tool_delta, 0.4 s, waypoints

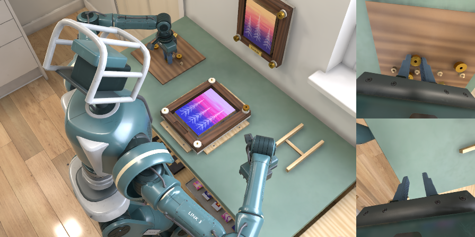R 171 1139 567, 0 100 1, 86 0 51, 33. L -133 1238 1236, 0 100 -1, -49 1 87, 23. Base. Camera 1261, -6 81 59, 100 7 0

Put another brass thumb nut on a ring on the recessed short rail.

L501495467500500502492 B500500500
